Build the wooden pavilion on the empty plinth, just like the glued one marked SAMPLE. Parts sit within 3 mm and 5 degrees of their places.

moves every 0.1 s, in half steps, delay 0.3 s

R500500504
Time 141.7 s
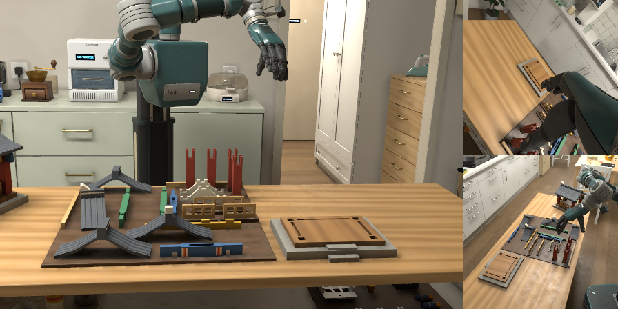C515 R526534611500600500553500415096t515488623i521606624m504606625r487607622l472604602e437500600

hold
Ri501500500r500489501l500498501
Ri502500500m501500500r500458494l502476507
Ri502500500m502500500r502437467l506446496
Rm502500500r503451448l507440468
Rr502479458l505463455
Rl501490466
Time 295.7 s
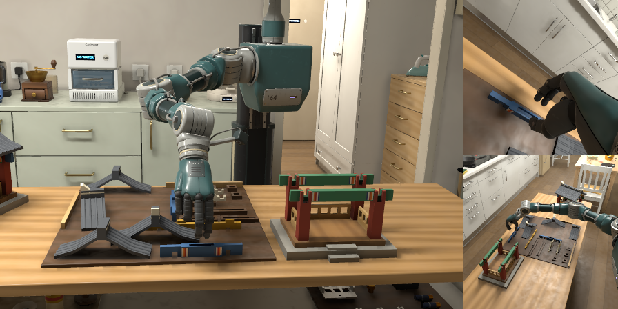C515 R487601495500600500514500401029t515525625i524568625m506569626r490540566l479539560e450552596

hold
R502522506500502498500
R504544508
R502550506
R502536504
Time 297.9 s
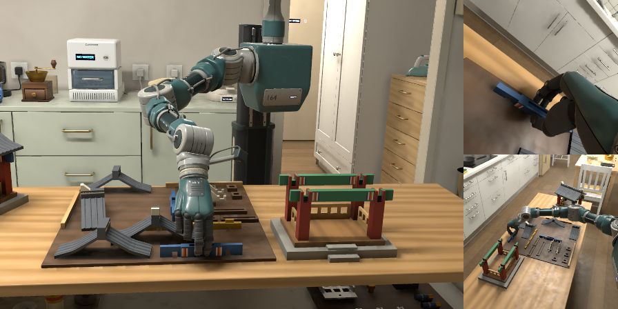C515 R488611495501600500513500401018t515530624i524564625m506563625r490540566l479539560e450556596

Rt500507498i499498499m500497498r500500499l500500499
Rt501512496i499495498m500494497r500500497l501500497
Rt501515495i499493497m500493497
R502488502r500500497l501501497
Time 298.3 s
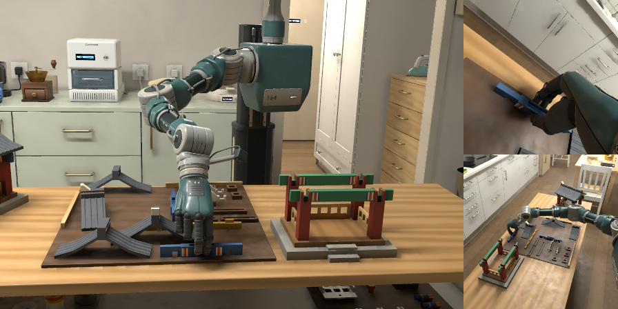C515 R488611495501600500513500401014t515531625i524560626m506560626r490540566l479539560e450556596

R502470502i499492498m500492497r500500497l501500497
R504446504500496498500l500500498
R506426506500492500500r500500497l500500498e492470499
R513414509500482500500
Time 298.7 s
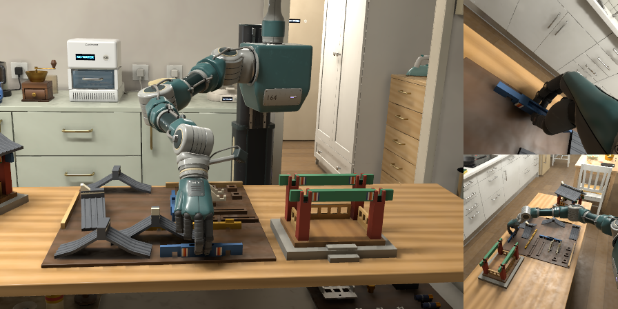C515 R488611495501600500513500401011t515533624i524560625m506560625r490540563l479539557e450556596

R521410513500472500500i498493497r500501497l500501498
R529416514500466500500
R533428516500464500500
R535438520500462500500m499493497r500501499l500501499
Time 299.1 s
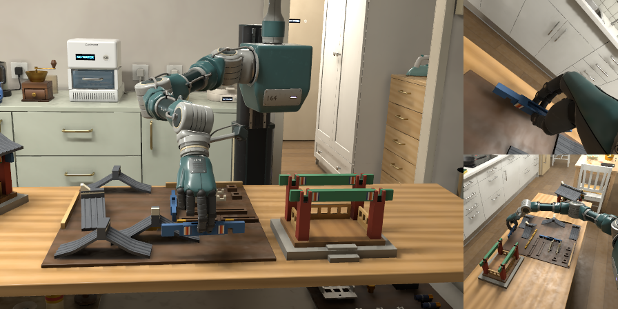C515 R488599496501600500517500402011t515533624i524559626m507559625r490540560l479539554e449550596

R537444522500462500500
R541448521500462500500
R546452523502464500500t502514496r500501499l500501499
R548454525502466500500
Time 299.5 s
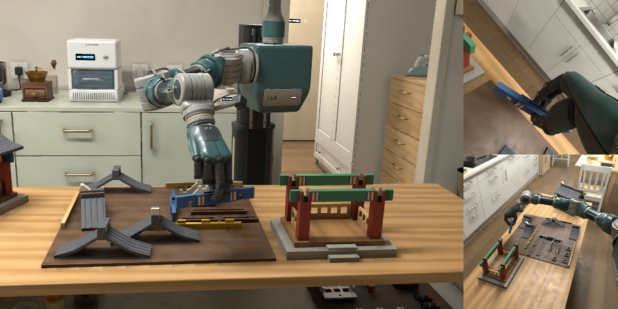C515 R495582499501600500544500410011t515533624i523559625m507559625r490541557l478541552e449546595

R550456527500466500500
R548464527500470500500r499501499e519486489
R544468525500476500500e517488491
R533478520500484500500e514492493
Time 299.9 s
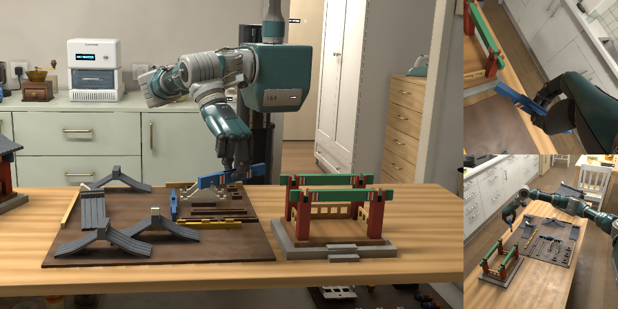C515 R504571503500600500566500425011t515533624i523559625m506559625r490542556l478542551e453543592

R517488511
hold
hold
hold
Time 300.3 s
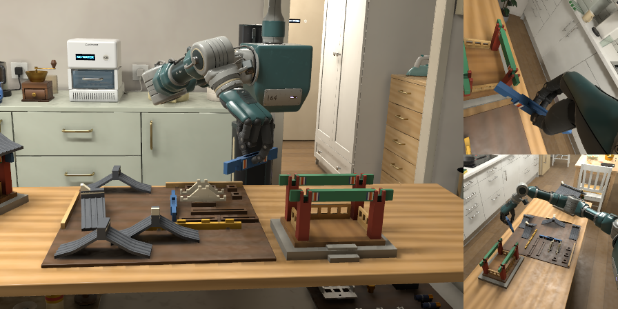C515 R512565508500600500578500438011t515533624i523559625m506559625r490542556l478542551e456540591

hold
hold
R502500504
hold
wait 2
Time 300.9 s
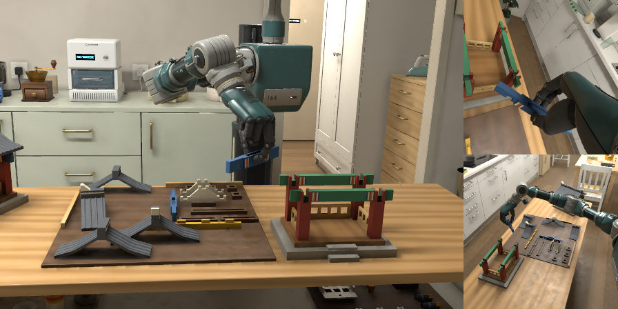C515 R513565508500600500579500439011t515533624i523559625m506559625r490543556l478542551e456540590

R521502513498490500500
R542506523498478500500
R556508529498470500500
R556508529498466500500
R550510529498464500500
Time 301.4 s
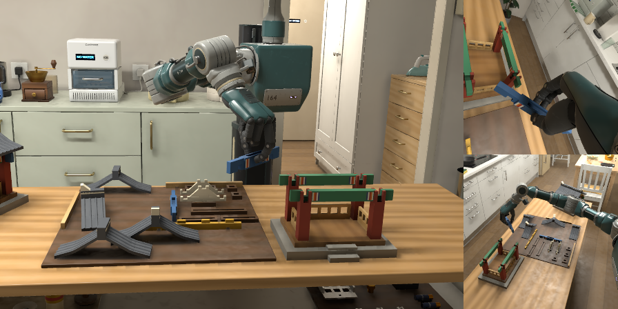C515 R514565509500600500581500441011t515533624i523559625m506559625r490543556l478542551e456541590

R546510527498462500500
R542510523498462500500
R539510522498464500500
R535512520498464500500
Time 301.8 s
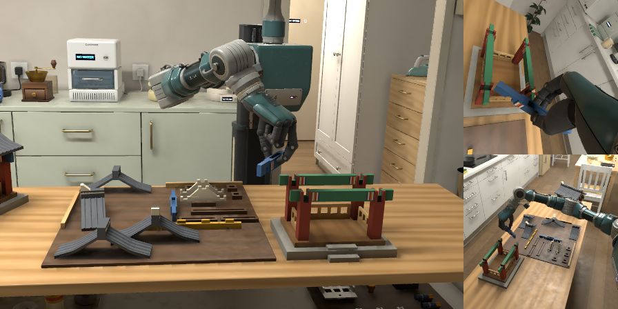C515 R526568514500600498592499462011t516533624i523559625m506559625r490543556l478542551e461543588

R531512518498464500500
R527514518498466500500
R521516515500472498500
R515518511500478500500e522500495
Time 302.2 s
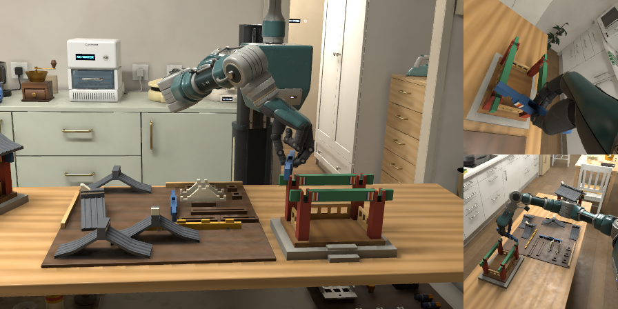C515 R534570518500600496599499488011t516533624i523559625m506559625r490543556l478542551e467544586

R511520509500484500500t501515495i499494498r500501500
R506512506500490500500
hold
R502498504
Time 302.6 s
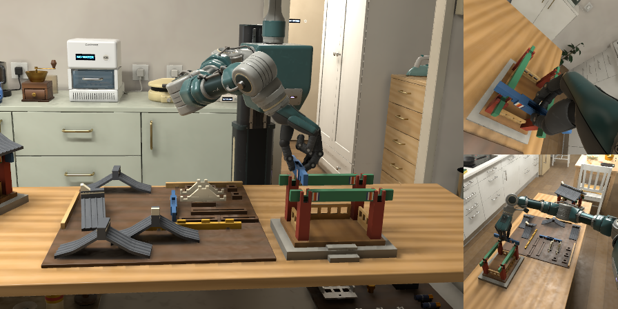C515 R538574521502600496600499509011t516533624i523559625m506559625r490543556l478542551e472545585

hold
hold
R500502502502500500500
R500506502504498500500
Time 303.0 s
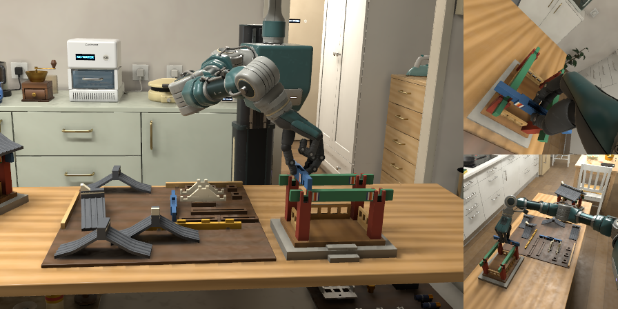C515 R539576521502600496599499514011t515533624i523559625m506559625r490543556l478542551e474546584

R500508504504498500500
R500510504
R500510504
R500510504
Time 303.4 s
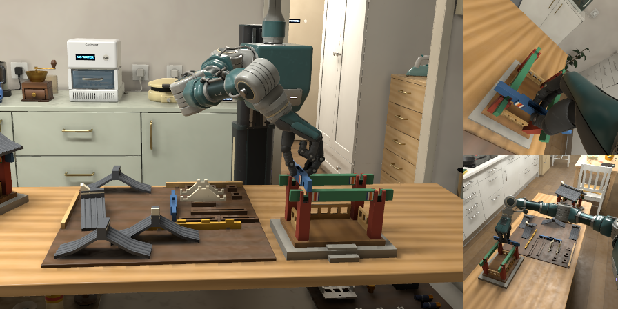C515 R539576521502600498599498514011t515533624i523559625m506559625r490543556l478542551e474546584

R500510504
R500510504
R500508502
R500508502
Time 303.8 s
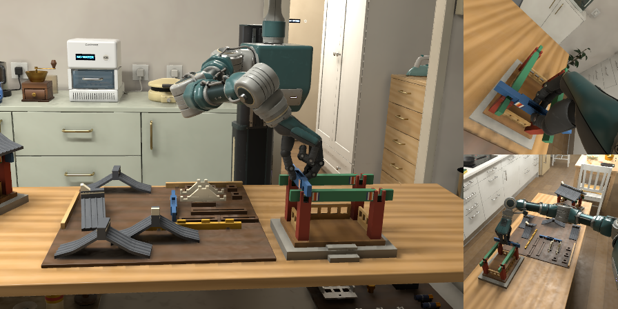C515 R539579521502600499599498514011t515533624i523560625m506559625r490543556l478542551e475547584

R502510504
R502510504
R500510504
R500508504
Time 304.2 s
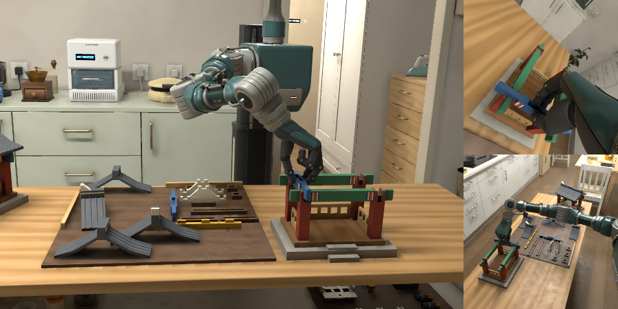C515 R539581521502600499599498514011t515533624i523560625m506559625r490543556l478542551e474548585

R500504504
hold
hold
Rt500507498i500497499m500497499
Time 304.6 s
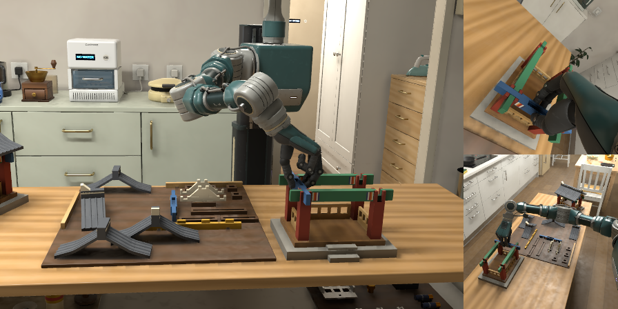C515 R539584521502600498599498514011t515533624i523560625m506559625r490543556l478542551e474549585

Rt501500500i500499500m500499500
Rt500499500i500501500m500501500
R502500504t500499500i500502500m500502500
Rt500498500i500502500m500502500
Rt500498500i500503500m500503500
Rt500494500i500506500m500507500r500498503l501498502
Rr500497504l500499503
Ri500504500r500498507l501498506
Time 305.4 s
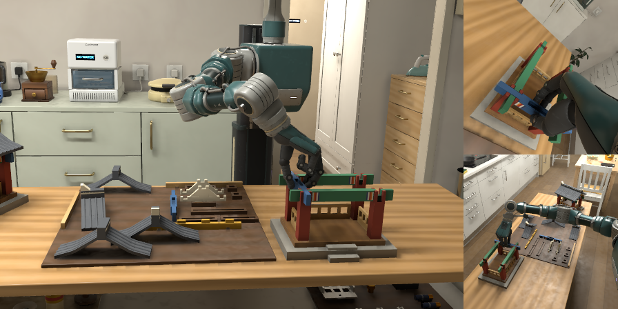C515 R539584521502600498599498514017t516530624i524562626m506562626r490543556l478542551e474549585

R500498502l500499504
Rr500499503l500500502
Rr500500502l500500502
R502486504r500500502
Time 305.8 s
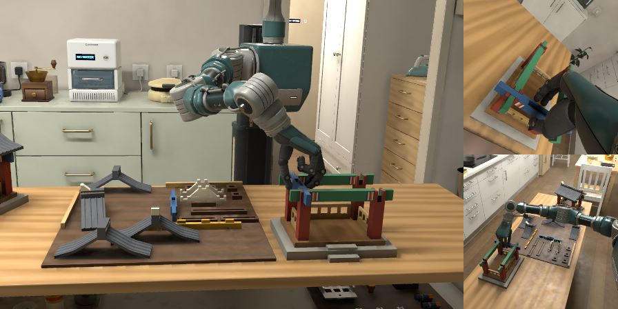C515 R539584521502600498599498514028t515525624i524568626m506568626r490540562l478540556e474549585

R500466504r500500502
R487450511l501500501
R459446521500500502500r500500501
R434450532502502502500
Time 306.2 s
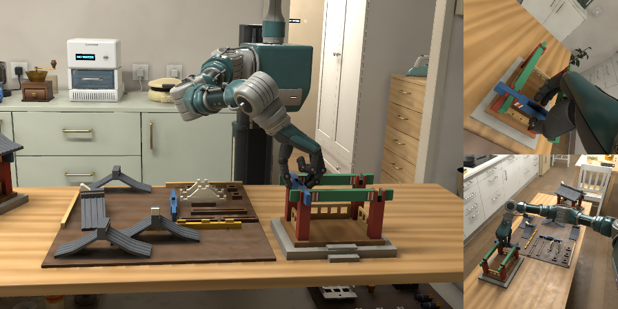C515 R539582521502600499599498514028t515525624i524568626m506568626r490540565l478540558e474549585

R420462537502502502500l500499501e429488523
R424476537502500502500e433488524
R436482532e445492523
R457490523502500502500e467500516
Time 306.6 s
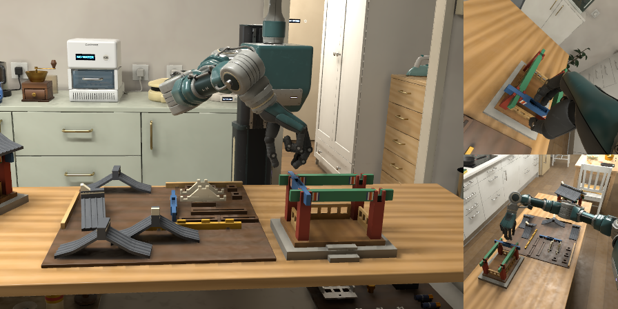C515 R529572526501600499599499514029t515525624i524568626m506568626r490540566l479540559e467546586

R481496511
hold
R502498504
hold
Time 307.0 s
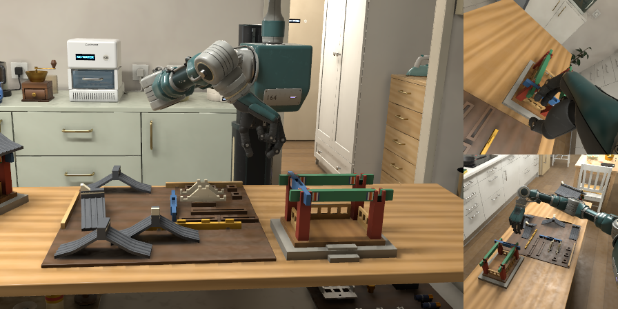C515 R516569531500600500599500514029t515525624i524568626m506568626r490540566l478539560e454544592

hold
hold
hold
B493495499
B480487499
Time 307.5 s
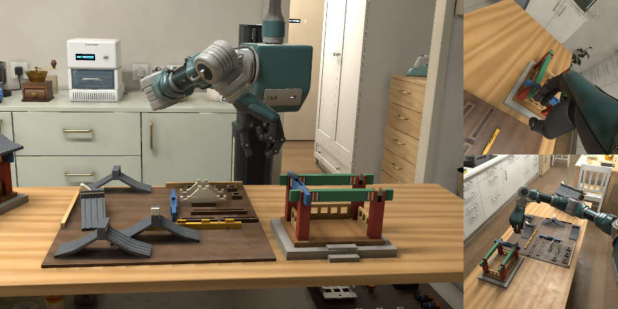C515 R516569531500600500599500514029t515525624i524568626m506568626r490540566l478539560e454544592

B466477499
B457470498
B454468498
B457470498
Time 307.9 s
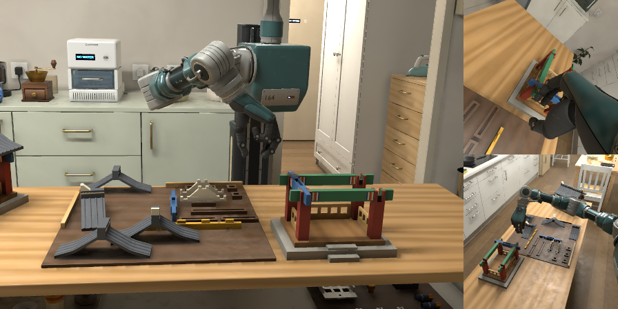C515 R512569534499600501599500514029t515525624i524568626m506568626r490540566l478539560e451544594

B465475499
B477483499
B490493500
hold
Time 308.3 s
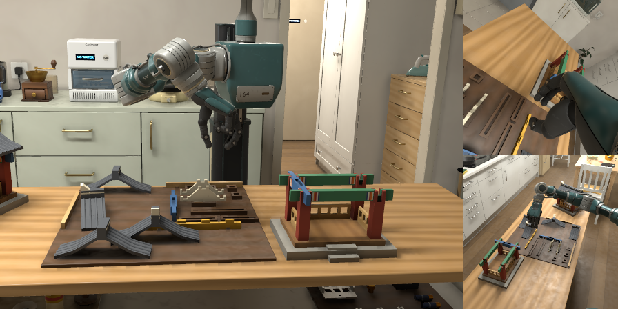C515 R491569549500600500599500513029t515525624i524568626m506568626r490540566l478539560e432545608

hold
hold
hold
hold
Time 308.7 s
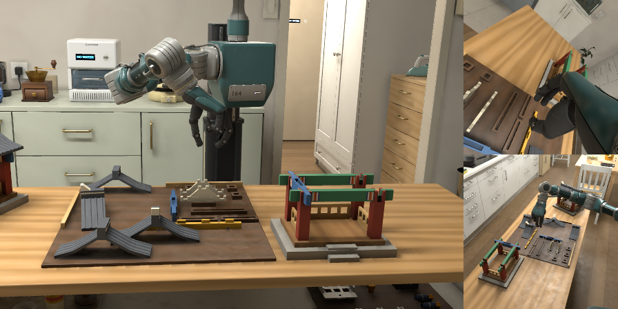C515 R488569551500600500599500513029t515525624i524568626m506568626r490540566l478539560e426544612

hold
hold
hold
R479510513
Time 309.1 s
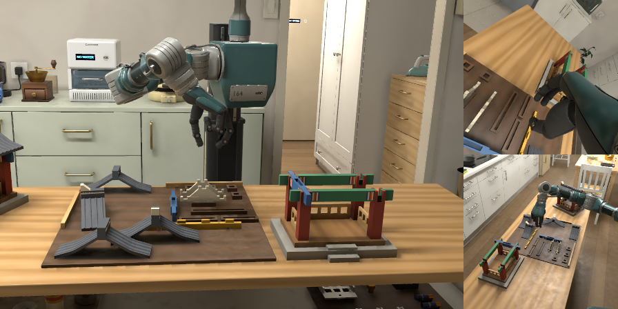C515 R487569551500600500599500513029t515525624i524568626m506568626r490540566l478539560e426544612

R453522525
R434536532
R432548534
R438560532
